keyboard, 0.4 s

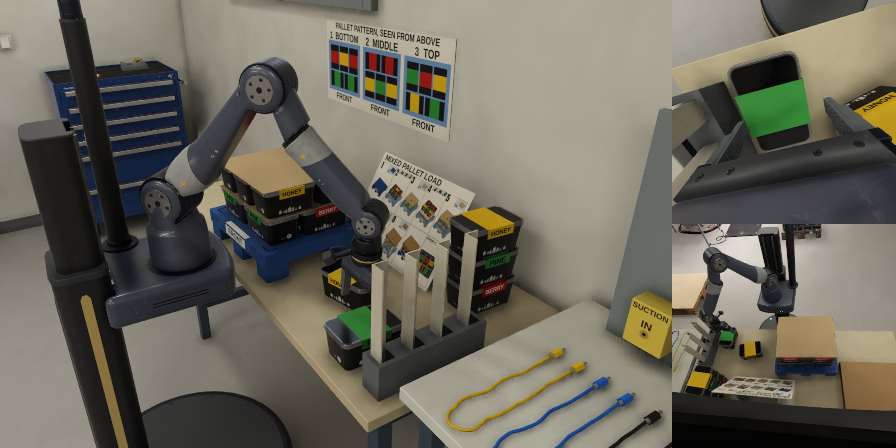R 44 712 1046, -9 99 7, -54 -10 83, 110. Base. Camera 841, -1 44 90, 100 2 0

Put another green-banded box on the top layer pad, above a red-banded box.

> d11 f5 s11 i2 e1 l1
